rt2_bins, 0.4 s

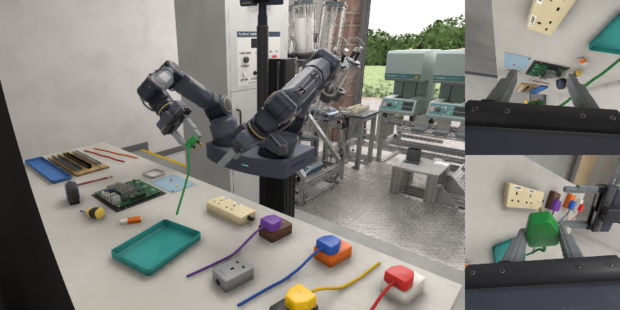R 572 170 218, -7 75 -66, -30 62 73, 47. L 544 302 177, 18 -66 -73, 97 24 2, 76. Camera 1241 934 502, -71 -63 -32, -66 75 -3

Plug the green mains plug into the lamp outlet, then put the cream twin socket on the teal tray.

0 129 113 153 80 98 120 169 135 158 91 165 135 95 51
